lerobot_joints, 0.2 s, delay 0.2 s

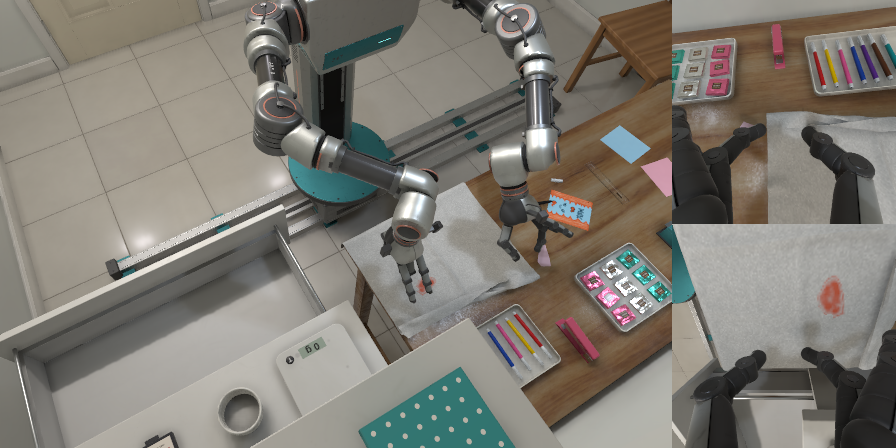R joints 99 25 -105 69 105 -85 40, 711 -246 824, -6 1 -100, 100 2 -6, 40, tips 0 -30 145, 23 103 129, 0 28 147, -23 103 129. L joints 101 1 -125 42 -88 44 -49, 846 39 839, 68 -1 -73, -13 -99 -11, 40, tips 0 30 145, 23 -102 129, 0 -28 147, -23 -100 131. Torso joints 528. Base. Camera 1056 -612 1857, -43 24 -87, 48 88 1
{"right_j1.pos": 99.4, "right_j2.pos": 25.3, "right_j3.pos": -105.3, "right_j4.pos": 68.6, "right_j5.pos": 104.8, "right_j6.pos": -85.1, "right_j7.pos": 40.2, "right_grip.pos": 32, "right_thumb_x.pos": 0.0, "right_thumb_y.pos": -30.1, "right_thumb_z.pos": 145.0, "right_index_x.pos": 23.0, "right_index_y.pos": 102.6, "right_index_z.pos": 129.0, "right_middle_x.pos": 0.0, "right_middle_y.pos": 27.8, "right_middle_z.pos": 147.0, "right_ring_x.pos": -23.0, "right_ring_y.pos": 102.5, "right_ring_z.pos": 129.0, "left_j1.pos": 101.4, "left_j2.pos": 1.1, "left_j3.pos": -124.6, "left_j4.pos": 42.5, "left_j5.pos": -88.5, "left_j6.pos": 43.7, "left_j7.pos": -49.2, "left_grip.pos": 32, "left_thumb_x.pos": 0.0, "left_thumb_y.pos": 29.8, "left_thumb_z.pos": 144.8, "left_index_x.pos": 23.0, "left_index_y.pos": -102.3, "left_index_z.pos": 129.3, "left_middle_x.pos": 0.0, "left_middle_y.pos": -28.3, "left_middle_z.pos": 146.5, "left_ring_x.pos": -23.0, "left_ring_y.pos": -100.3, "left_ring_z.pos": 131.3, "t1.pos": 528.2, "forward.pos": 0.0, "left.pos": 0.0, "turn_left.pos": 0.0}

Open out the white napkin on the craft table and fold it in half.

{"right_j1.pos": 97.1, "right_j2.pos": 23.1, "right_j3.pos": -104.4, "right_j4.pos": 57.4, "right_j5.pos": 103.5, "right_j6.pos": -86.6, "right_j7.pos": 31.8, "right_grip.pos": 32, "right_thumb_x.pos": 0.0, "right_thumb_y.pos": -29.8, "right_thumb_z.pos": 145.3, "right_index_x.pos": 23.0, "right_index_y.pos": 102.9, "right_index_z.pos": 128.6, "right_middle_x.pos": 0.0, "right_middle_y.pos": 27.4, "right_middle_z.pos": 147.6, "right_ring_x.pos": -23.0, "right_ring_y.pos": 102.2, "right_ring_z.pos": 129.0, "left_j1.pos": 102.6, "left_j2.pos": 0.1, "left_j3.pos": -123.8, "left_j4.pos": 41.8, "left_j5.pos": -85.1, "left_j6.pos": 52.4, "left_j7.pos": -36.1, "left_grip.pos": 32, "left_thumb_x.pos": 0.0, "left_thumb_y.pos": 29.7, "left_thumb_z.pos": 145.2, "left_index_x.pos": 23.0, "left_index_y.pos": -102.3, "left_index_z.pos": 129.4, "left_middle_x.pos": 0.0, "left_middle_y.pos": -28.5, "left_middle_z.pos": 146.9, "left_ring_x.pos": -23.0, "left_ring_y.pos": -103.2, "left_ring_z.pos": 128.4, "t1.pos": 528.2, "forward.pos": 0.0, "left.pos": 0.0, "turn_left.pos": 0.0}
